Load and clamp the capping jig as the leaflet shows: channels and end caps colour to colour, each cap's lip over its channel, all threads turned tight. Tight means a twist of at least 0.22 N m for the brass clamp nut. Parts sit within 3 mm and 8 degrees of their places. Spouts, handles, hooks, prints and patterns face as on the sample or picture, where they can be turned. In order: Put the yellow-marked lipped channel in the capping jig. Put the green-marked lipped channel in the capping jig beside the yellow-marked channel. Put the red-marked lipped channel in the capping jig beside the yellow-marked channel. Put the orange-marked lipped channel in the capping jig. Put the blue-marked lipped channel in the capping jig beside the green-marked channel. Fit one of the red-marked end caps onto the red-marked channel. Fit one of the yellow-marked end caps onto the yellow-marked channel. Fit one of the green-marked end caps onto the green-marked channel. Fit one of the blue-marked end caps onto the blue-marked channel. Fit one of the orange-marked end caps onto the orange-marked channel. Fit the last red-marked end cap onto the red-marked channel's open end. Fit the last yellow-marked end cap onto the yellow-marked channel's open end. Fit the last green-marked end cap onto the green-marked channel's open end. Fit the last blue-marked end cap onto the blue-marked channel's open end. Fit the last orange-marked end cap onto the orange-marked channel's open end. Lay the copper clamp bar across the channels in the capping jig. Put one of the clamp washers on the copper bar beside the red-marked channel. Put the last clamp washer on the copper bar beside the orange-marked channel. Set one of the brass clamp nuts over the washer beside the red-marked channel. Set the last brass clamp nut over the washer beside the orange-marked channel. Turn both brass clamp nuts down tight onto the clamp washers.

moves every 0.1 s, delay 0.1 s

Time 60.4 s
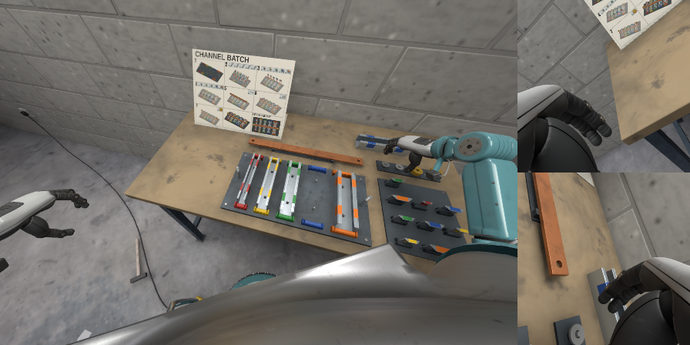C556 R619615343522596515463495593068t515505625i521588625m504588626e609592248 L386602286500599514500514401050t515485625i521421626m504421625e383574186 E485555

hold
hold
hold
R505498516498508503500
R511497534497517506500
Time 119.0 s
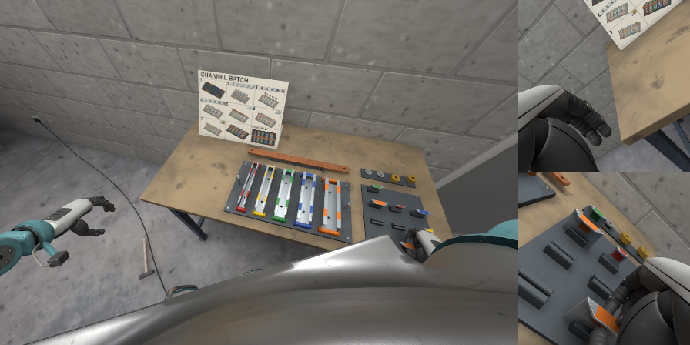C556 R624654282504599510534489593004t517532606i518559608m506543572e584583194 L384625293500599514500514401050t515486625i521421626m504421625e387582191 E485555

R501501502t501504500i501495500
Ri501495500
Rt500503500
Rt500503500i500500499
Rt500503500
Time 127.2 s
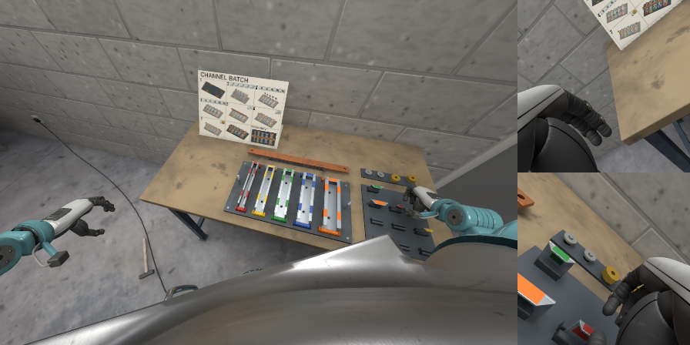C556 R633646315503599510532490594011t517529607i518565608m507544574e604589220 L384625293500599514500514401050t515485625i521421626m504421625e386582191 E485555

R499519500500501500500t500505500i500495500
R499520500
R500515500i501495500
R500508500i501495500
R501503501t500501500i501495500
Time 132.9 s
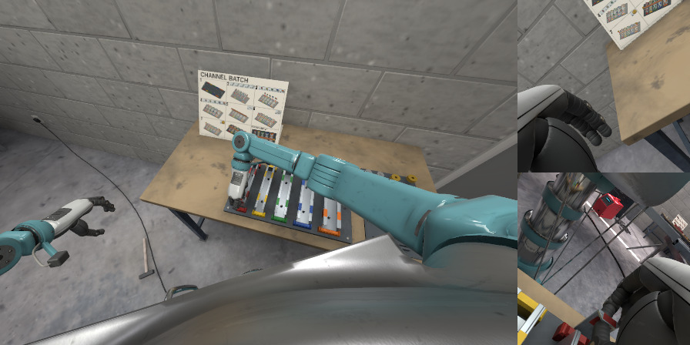C556 R482645316497599488465487407000t518539606i519553607m507544566e541583304 L384625293500599514500514401050t515486625i521421626m504421625e386582191 E485555

R500513501
R500513500499500500500
R500512500498500500500
R500508500
hold
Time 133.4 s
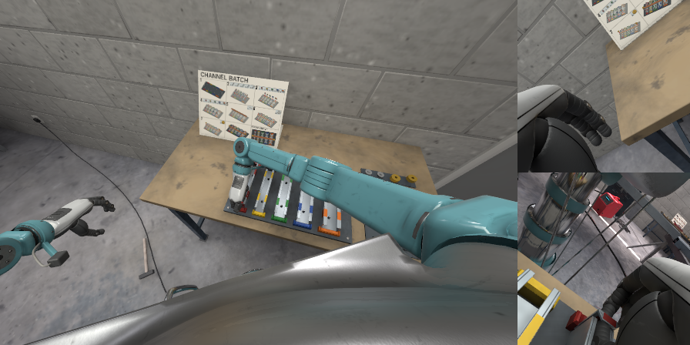C556 R482651316497599487465486407000t518539606i519553607m507544566e536583303 L384625293500599514500514401050t515486625i521421626m504421625e386582191 E485555

hold
R500500501t501502499
Rt500501500i500499500
R500499502t500499500i500501500
R501499503
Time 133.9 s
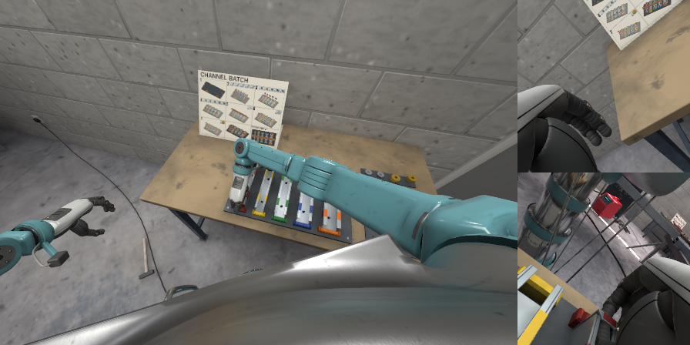C556 R482652317497599487465486407000t518539606i519553608m507544566e536583303 L384625293500599514500514401050t515486625i521421626m504421625e386582191 E485555

R501499504t500498500i500502500
R501497504t500496500i500502499
R501493503t500494501i500503499
R501490502t499492500i499505499m500500504
R500492501t500492500i499505499m500500506
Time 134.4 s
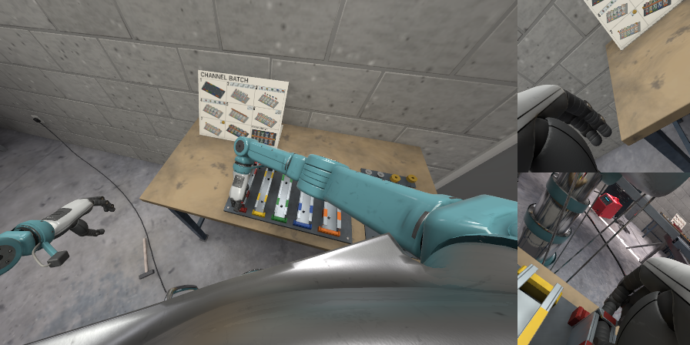C556 R482651318497599487465486407000t518537606i519558608m507544566e536582303 L384625293500599514500514401050t515486625i521421626m504421625e386582191 E485555

Rt500495500m500500506
Rt500500501i500501500m500500504
Ri500499501m500500503
Rt500503500
hold
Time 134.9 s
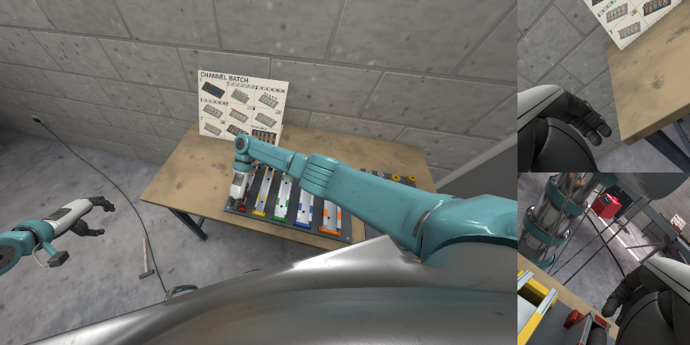C556 R482649318497599486465486407007t518531607i518562607m507543573e537582304 L384625293500599514500514401050t515486625i521421626m504421625e386582191 E485555

R500498500t499496500i499504500
R501493500
R505487500500503501500t500496500
R511482500500508502500
R524483500500517504500
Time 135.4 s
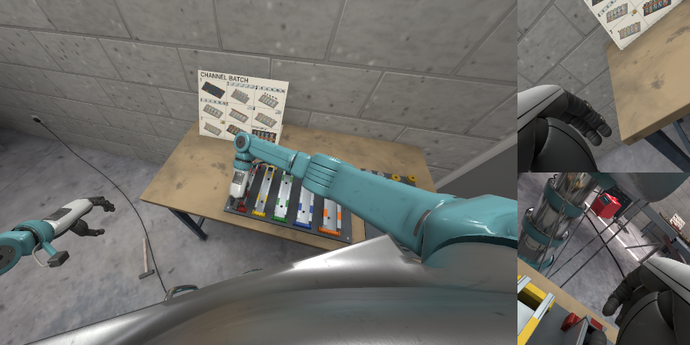C556 R483646318496599487464486408011t517529607i517565608m507544574e540583304 L384625293500599514500514401050t515486625i521421626m504421625e387582191 E485555

R538489500500527507500e580520485
R549494499501534509500e593518471
R555496498502538509500
R556496498503541509500
R556496498505542509500
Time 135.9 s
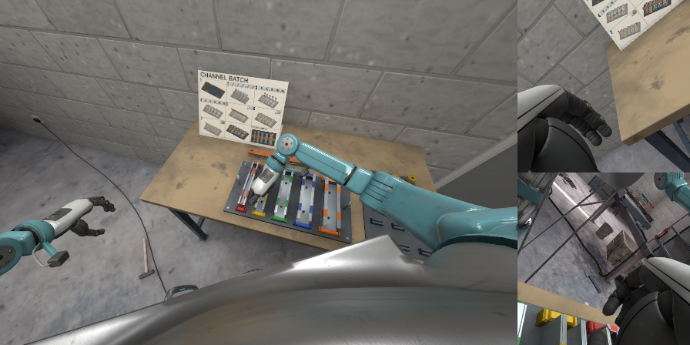C556 R502640318480598495426482435012t518528607i517566608m507544574e580591294 L384625293500599514500514401050t515486625i521421626m504421625e386582191 E485555

R556496498507542508500
R556497498508541507500
R553497497508540505500
R548497497507536503500
R541497497506531503500
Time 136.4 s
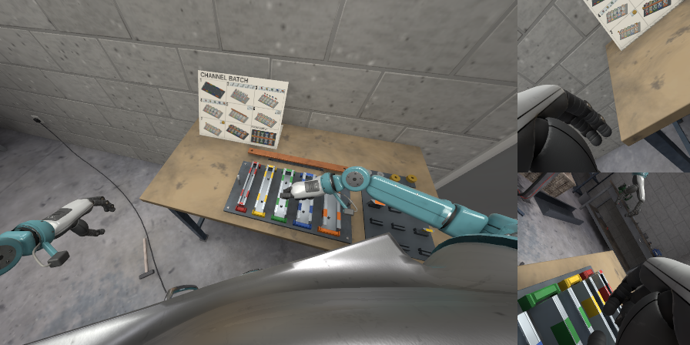C556 R530638318475593525403474499012t518528607i517566608m507544574e617580264 L384625293500599514500514401050t515486625i521421626m504421625e386582191 E485555

R539497497506530502500
R545498496505533501500
R555499495504537499500
R562500493503539498500e448526406
R565501491501539498500e439523421
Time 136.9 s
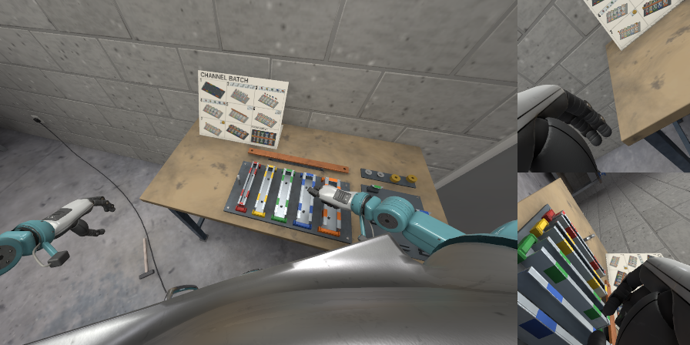C556 R554636318492589544419469549012t518528607i517566608m507544574e617579230 L384625293500599514500514401050t515486625i521421626m504421625e386582191 E485555

R566502488499537499500e439518441
R565503487497535500500e447514460
R564503486495532502500e462509476
R563504484494528504500e478504487
R564505482493525506500e492499493
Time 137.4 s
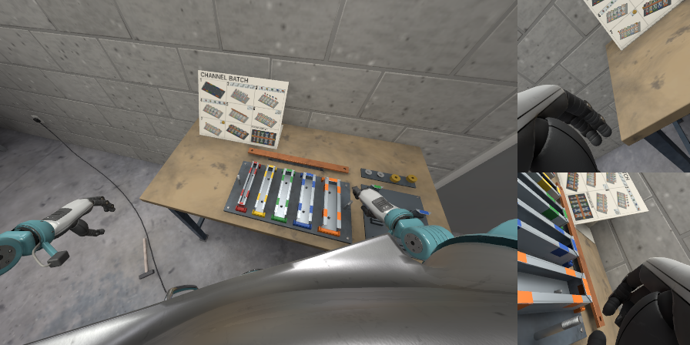C556 R589635312520590538463470588012t518528607i517566608m507544574e593586203 L384625293500599514500514401050t515486625i521421626m504421625e386582191 E485555

R564505481492523508500e501497498
R563505480492522510500e508495501
R563505479493520511500e514492503
R564504479494520512500
R562505480495519512500
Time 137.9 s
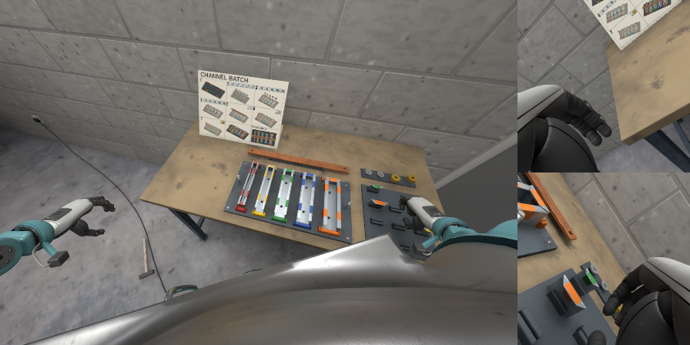C556 R622637302517597518505481598012t518528607i517566608m507544574e595582201 L384625293500599514500514401050t515486625i521421626m504421625e386582191 E485555

R554511482496517511500
R542516486498514508500
R523520493499508504500
R508519498
R500512500
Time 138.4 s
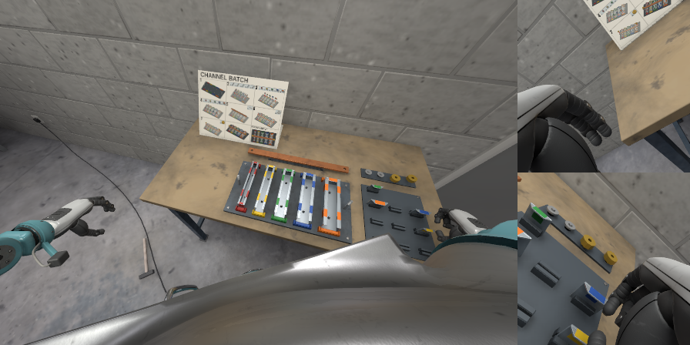C556 R646643293503599510534489594012t518528607i517566608m507544574e603579206 L384625293500599514500514401050t515486625i521421626m504421625e386582191 E485555

hold
hold
hold
R500509500t500504500i500496500
R500519500t500505500i501495500
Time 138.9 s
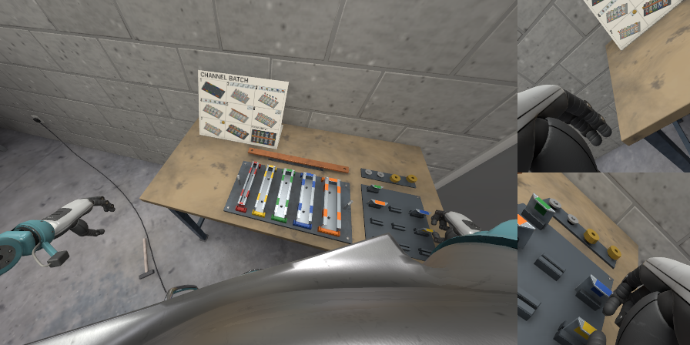C556 R646646293503599510534489594012t518528607i517566608m507544574e603580207 L384625293500599514500514401050t515486625i521421626m504421625e386582191 E485555

R500520500i501495500
R500515500i501495500
R500507501i500495500
R500503501t500501500i500495500
R500502501t500502500i500495500
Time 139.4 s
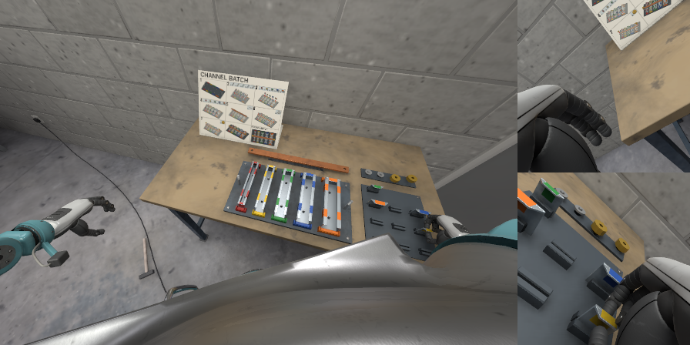C556 R646654294504599510534489594003t518533607i518559608m507543574e603583209 L384625293500599514500514401050t515486625i521421626m504421625e386582191 E485555

Rt500503500i501495500
R500501501t500504500i500499500
R500501501
Rt500503499i500501499
Rt500504499
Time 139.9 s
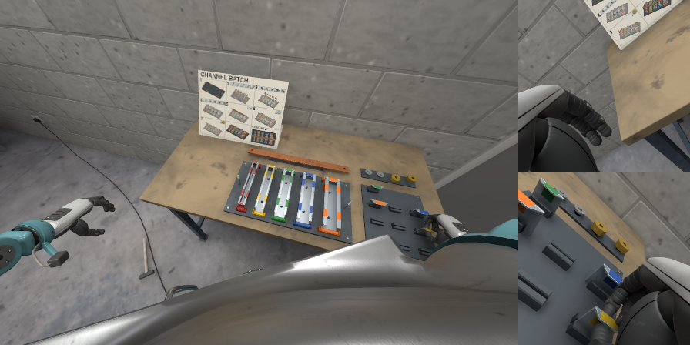C556 R646654294504599510534489594000t518537607i519555609m507543573e603583210 L384625293500599514500514401050t515485625i521421626m504421625e386582191 E485555

Rt500504500
Rt500501500
Rt500500499i500498499m499500500
Rt500501498i500497499m500500497
hold
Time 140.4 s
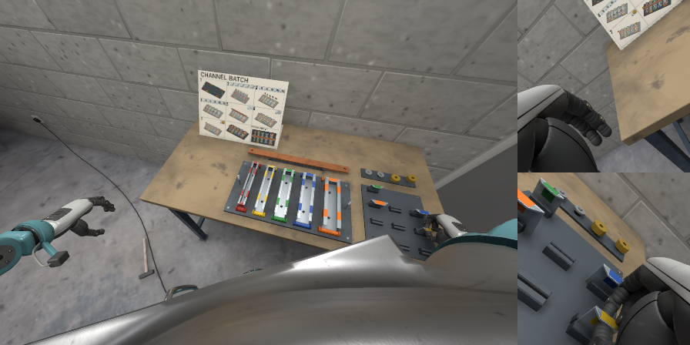C556 R646654294504599510534489594000t517539606i519555607m506543573e603583210 L384625293500599514500514401050t515486625i521421626m504421625e386582191 E485555

R500494500m500500497
R500480500m500500497
R490471501500493500500m500500497
R472472503500482500500m500500497e503485488
R454480505500472500500e494498492
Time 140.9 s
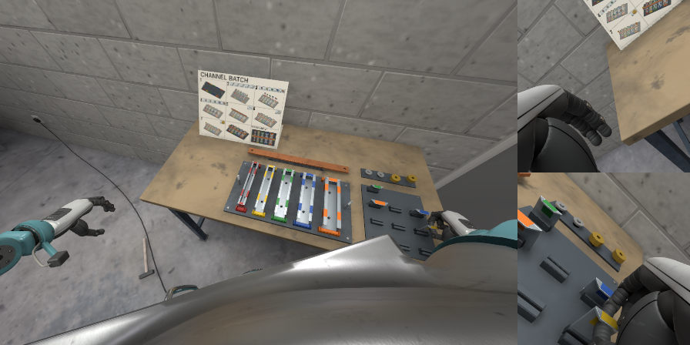C556 R643646295503599510527489596000t517539606i519554607m507544568e604580207 L384625293500599514500514401050t515485625i521421626m504421625e386582191 E485555

R443489507501465501500e493504496
R436494509501460501500e502500502
R434496509501459501500
R434496508501459501500
R434496508501459502500
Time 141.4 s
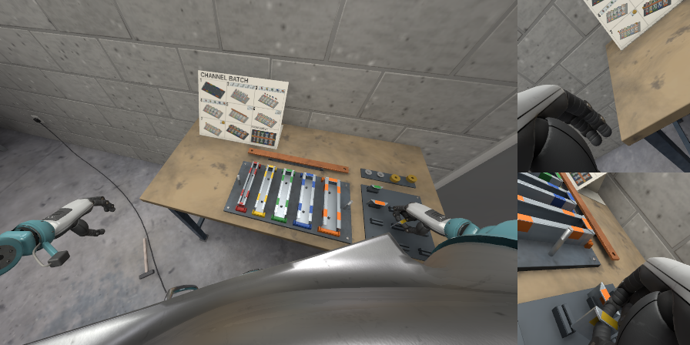C556 R612641298496599511464489592000t517539606i519554607m507544567e604579206 L384625293500599514500514401050t515486625i521421626m504421625e386582191 E485555

R433496509500458502500
R434497509500458501500
R434498509500459501500
R433498509500459502500
R433497510500459502500
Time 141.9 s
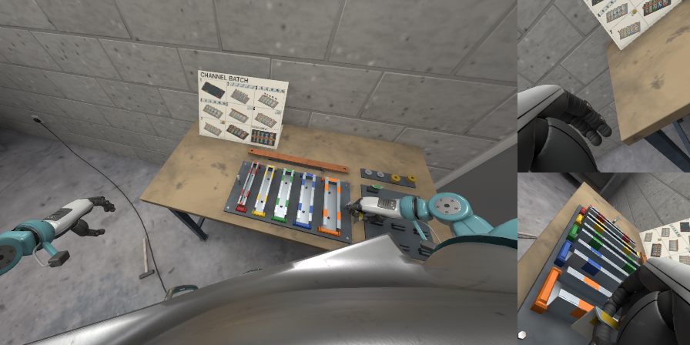C556 R578640302488599505411487544000t517539606i519554607m507544567e613579221 L384625293500599514500514401050t515485625i521421626m504421625e386582191 E485555

R434498510500459501500
R436498509499460501500
R440498508499462501500
R442499509500463501500
R438500509500462501500
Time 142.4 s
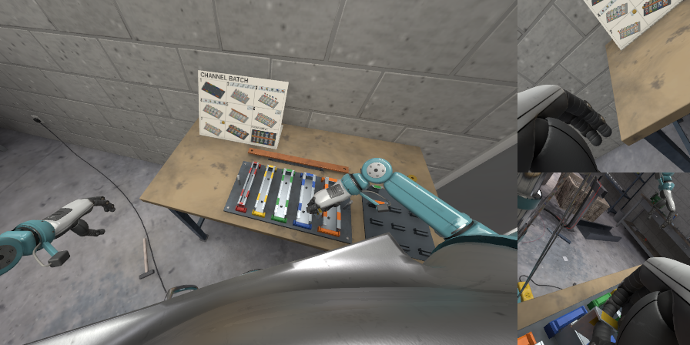C556 R545639306487599495404486475000t517539606i519554607m507544567e613586256 L384625293500599514500514401050t515486625i521421626m504421625e386582191 E485555

R435499510499460501500
R433499510499460500500
R434498510500461500500t501502500i501498499
R439498508500464500500
R449500507500469500500e434486540
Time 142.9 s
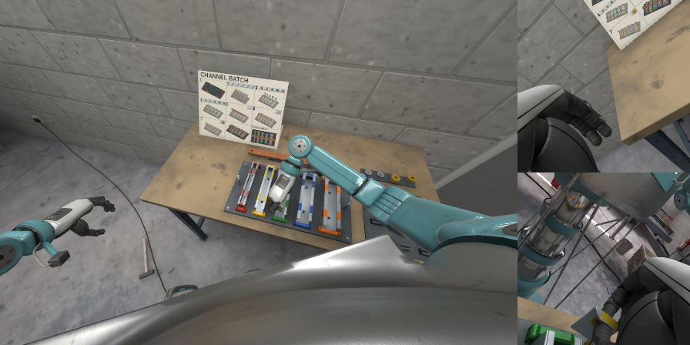C556 R511639310493599485444484419000t518539606i519554607m507544567e580595288 L384625293500599514500514401050t515485625i521421626m504421625e386582191 E485555

R467505505500480500500e456486525
R484508503500490500500t500502499
R494507501500496501500i500497499
R497503500
hold
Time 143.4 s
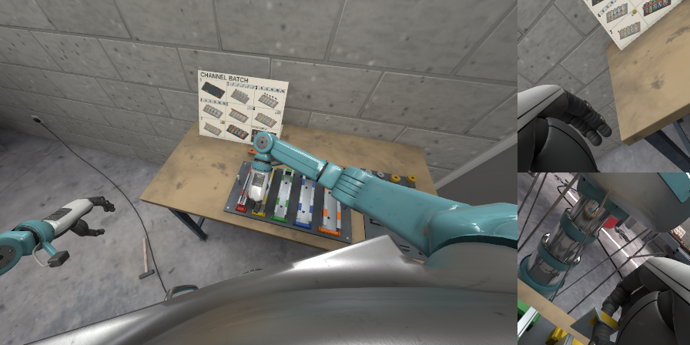C556 R499641312497599483467483407000t518539606i519553608m507544567e558591300 L384625293500599514500514401050t515486625i521421626m504421625e386582191 E485555

hold
hold
R501506501501502501500
R501512501502503501500
R501514501501503501500
R500513502
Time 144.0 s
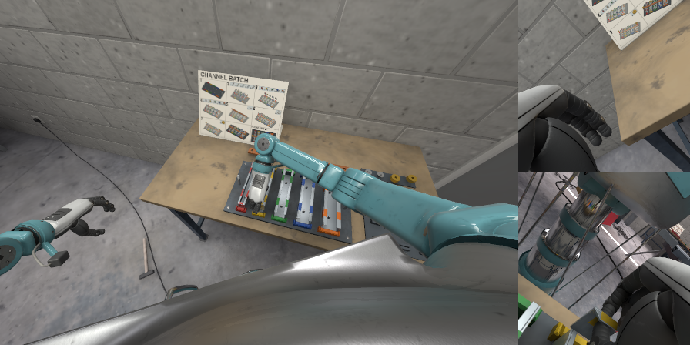C556 R499644312495599485465484408000t518539606i519553608m507544567e559591299 L384625293500599514500514401050t515486625i521421626m504421625e386582191 E485555

R500513502
R500513501
R500512500499500500500
R500511500
R500506500
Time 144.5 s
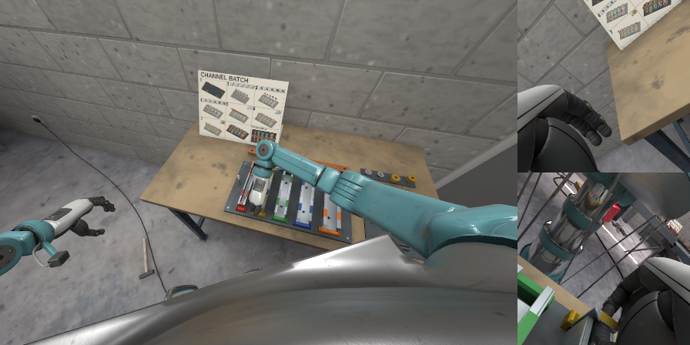C556 R499650312495599484464484408000t518539606i519553608m507544567e557592298 L384625293500599514500514401050t515486625i521421626m504421625e386582191 E485555

hold
hold
R501500501i500498499
R501500502499500500500t500501500i500499500
R501499503t500499500i500501500
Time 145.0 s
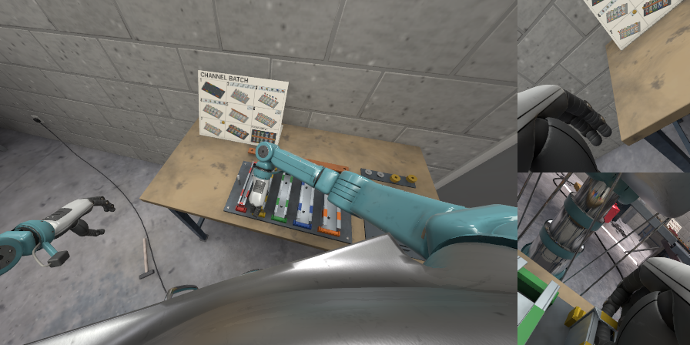C556 R499652312495599484464483408000t518539606i519553608m507544567e556592298 L384625293500599514500514401050t515486625i521421626m504421625e386582191 E485555

R501499504t500498500
R501499504t500497500i500501499
R500497504t500497500i500501499
R500493503t500493500i499505498m500500501
R500490502t500493500m500500504
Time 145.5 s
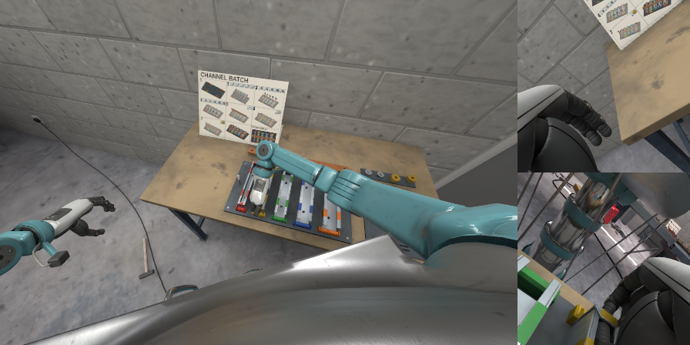C556 R499651313495598483464482408000t517537606i519558609m507544567e555592299 L384625293500599514500514401050t515486625i521421626m504421625e386582191 E485555

R501492501t500495500i499503498m500500506
Rt500499500i500502499
Rt500501500i500500501m500500502
Ri500499501m500500502
hold
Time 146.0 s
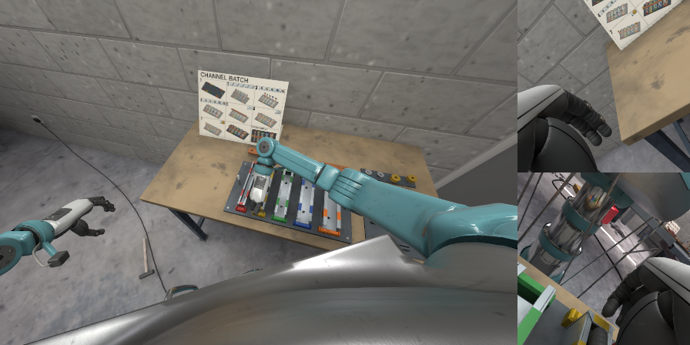C556 R499649314495598483464483408007t517532606i518563607m507543572e556591299 L384625293500599514500514401050t515486625i521421626m504421625e386582191 E485555

R499498500t500495501i499504500
R499493500
R502485500500501500500t500496500
R507477501500504501500
R520478503501513502500
R538487506501525502500
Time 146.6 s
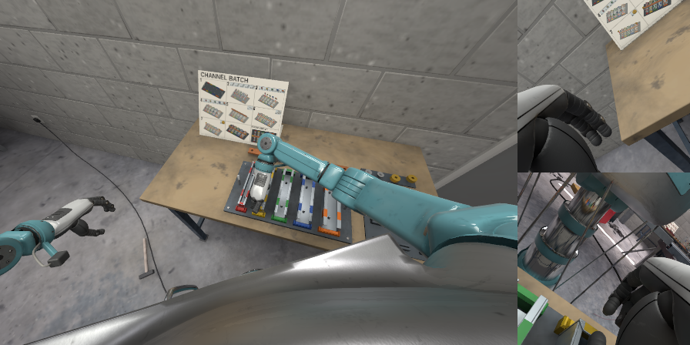C556 R500643314494598484462483409012t517528607i517566608m507543574e560591299 L384625293500599514500514401050t515486625i521421626m504421625e387582191 E485555

R554495507501535503500
R560499508501539503500
R560500508502540503500
R559500508502539503500
R559500508502539502500
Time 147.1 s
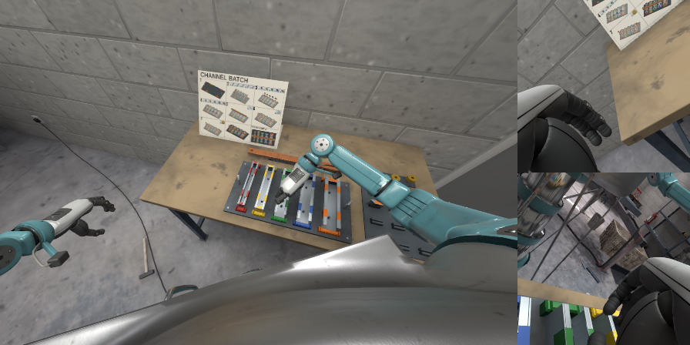C556 R525639318482598494418482445012t517528606i517566608m507543574e594592282 L384625293500599514500514401050t515486625i521421626m504421625e386582191 E485555

R558501509502540501500
R555501509502540500500
R554501508501539499500
R553501508501539499500
R552502509500539499500
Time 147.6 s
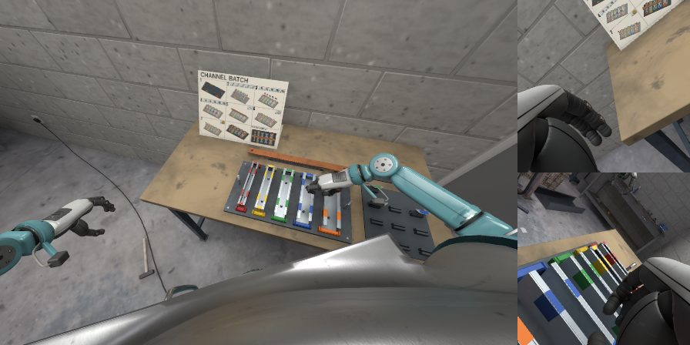C556 R555639324482598511402481512012t517528606i517566608m507543574e617581257 L384625293500599514500514401050t515486625i521421626m504421625e386582191 E485555

R550502509499539499500
R549502509499539499500
R548502510498539499500
R547502510497540500500e488513474
R547502510497540500500e478525476
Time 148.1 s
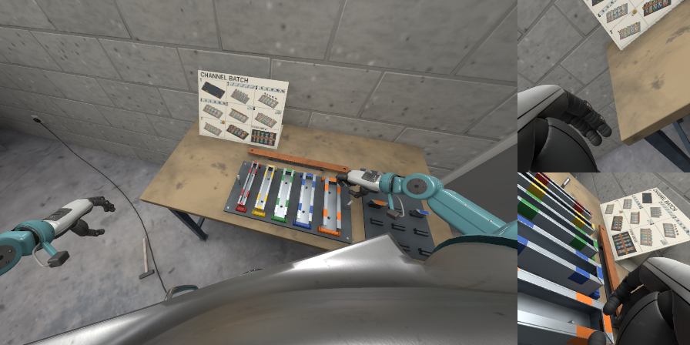C556 R582639329494598517433483572012t517528606i517566608m507543574e621576239 L384625293500599514500514401050t515486625i521421626m504421625e386582191 E485555

R547503510497540501500e471532482
R546503510497539501500e468535491
R546503510497539502500
R543504510497538502500
R539507509497535502500
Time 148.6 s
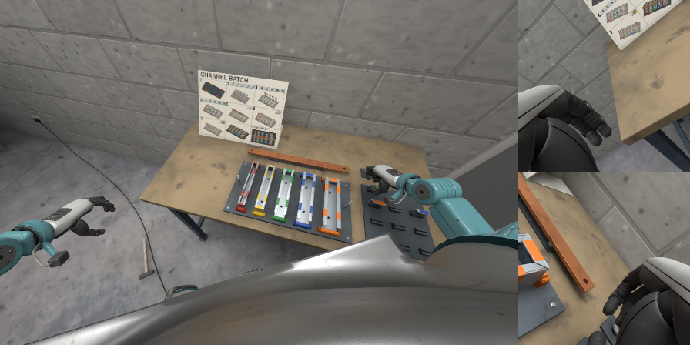C556 R606639334502599514496486599012t517528606i517566608m507543574e608590232 L384625293500599514500514401050t515486625i521421626m504421625e386582191 E485555

R528512506498526502500
R514518503499513501500
R503518501499504500500
hold
R499503500
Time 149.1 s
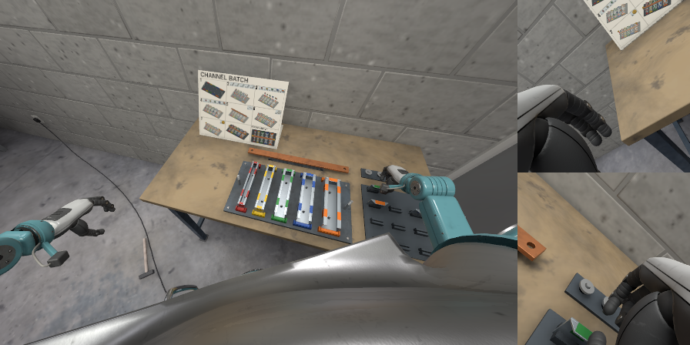C556 R619645337503599510533489594012t517528606i517566608m507543574e599598237 L384625293500599514500514401050t515486625i521421626m504421625e386582191 E485555

hold
hold
R500511500t500505500i501495500
R500521499
R499522499500499500500i500495500
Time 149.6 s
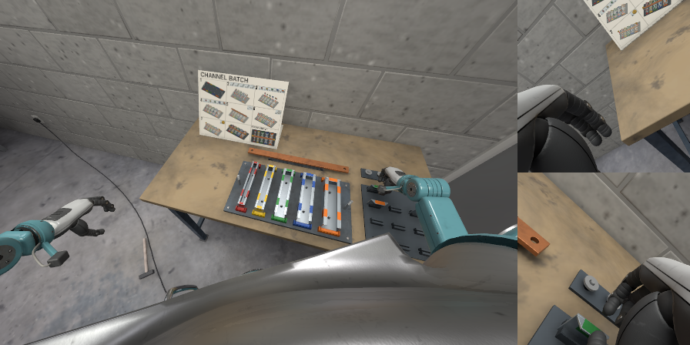C556 R619649337503599510533490594010t517529606i518564608m507543574e598599238 L384625293500599514500514401050t515486625i521421626m504421625e386582191 E485555

R499515500i500495500
R500507501t500501500i500495500
R501503502t500501500i501495500
R501502502t500503500i501494500
R500502502500500500500t500503500i501495500
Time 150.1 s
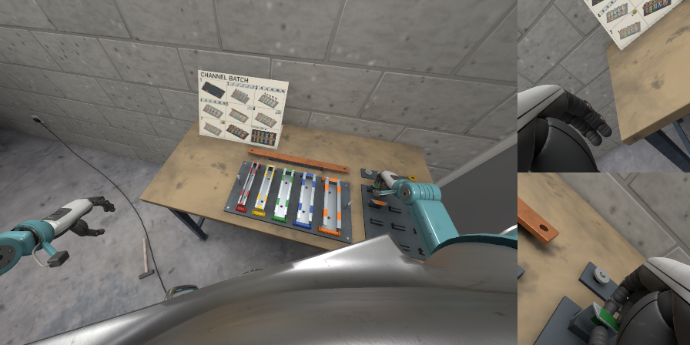C556 R619654337503599510532489594002t517533607i518557608m507543572e597600239 L384625293500599514500514401050t515486625i521421626m504421625e386582191 E485555

R500502501t500504500i500499500
R500502501t500503500i500501499
Rt500503500
Rt500503500
Rt500504500
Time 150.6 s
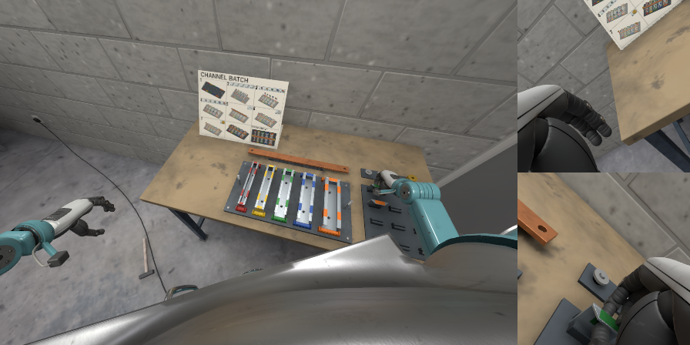C556 R619654338504599510532489594000t517538607i519556608m507543572e597600239 L384625293500599514500514401050t515486625i521421626m504421625e386582191 E485555

Rt500505499
Rt500500499i500499500
Rt500502498i500497499m500500499
Rm500500497
hold
Rm500500497
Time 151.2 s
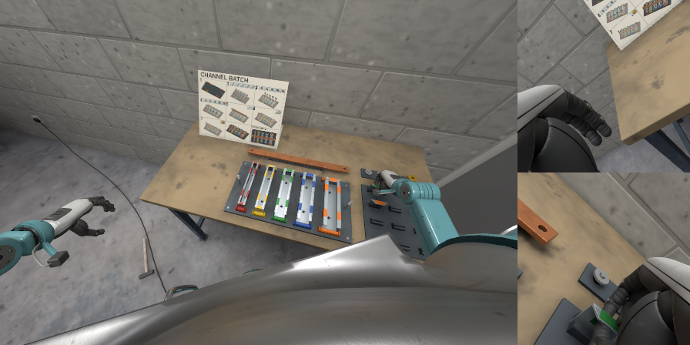C556 R619654338504599510532489594000t517540606i519554607m507543571e597600239 L384625293500599514500514401050t515486625i521421626m504421625e386582191 E485555

R500493500t501502499m500500497
R500479500
R496467499500497500500m500501498
R488463496500490499500
R474470492500479499500
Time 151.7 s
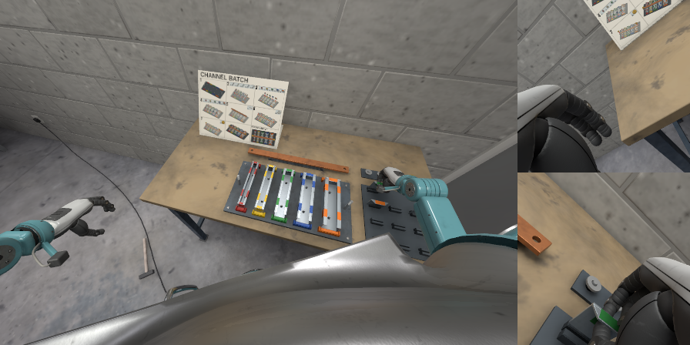C556 R618647337503599510531489595000t518540606i519554607m507544567e599598238 L384625293500599514500514401050t515485625i521421626m504421625e386582191 E485555

R460482489500468499500
R451492487501461498500
R448496486501459498500
R448497485501458499500
R449497485501458500500e527469515
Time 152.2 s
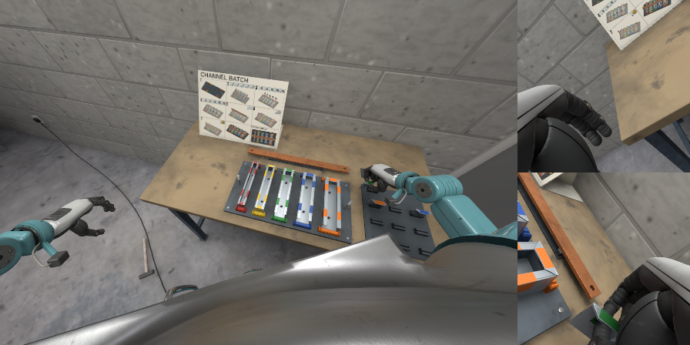C556 R598638332501599512476488596000t518540606i519554607m507544567e613585232 L384625293500599514500514401050t515486625i521421626m504421625e386582191 E485555

R450498485501458500500e521475522
R450498486501458500500e515482529
R451498486501458501500
R452499487501458501500
R453499487500458501500
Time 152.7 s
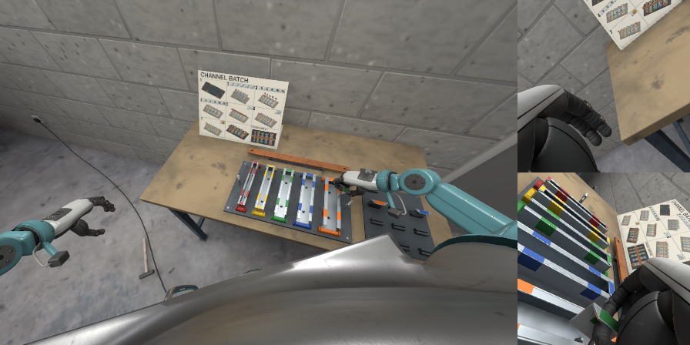C556 R572637324493599512417488554000t518540606i519554607m507544567e623574244 L384625293500599514500514401050t515485625i521421626m504421625e386582191 E485555

R454499487499457501500
R455500488499457501500
R456500488498458501500
R457500488498458501500
R457501488498458500500
